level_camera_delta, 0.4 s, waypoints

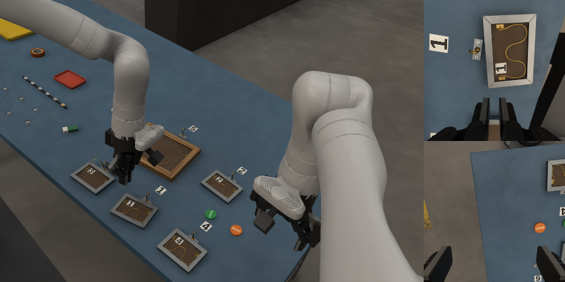R 194 597 417, 0 100 0, -72 0 69, 85. L -140 723 638, -7 99 -10, -47 -12 -87, 10. Camera 807, 7 67 74, 99 -11 0

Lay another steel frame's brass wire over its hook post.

R500500500500500500500 L519505456511494493502
